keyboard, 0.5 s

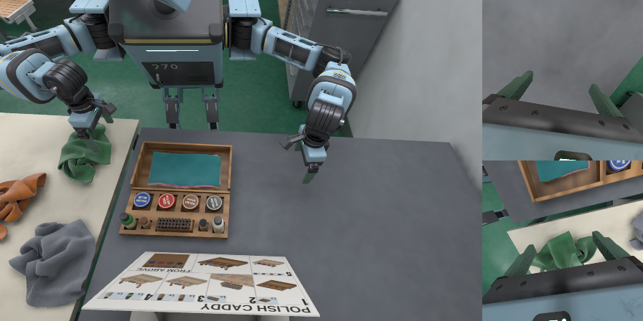R -411 612 485, 0 100 -1, -2 -1 -100, 110. L 217 622 399, 0 100 0, -8 0 100, 110. Base. Camera 770, 4 84 54, 100 -4 0

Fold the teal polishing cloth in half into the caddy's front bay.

esc
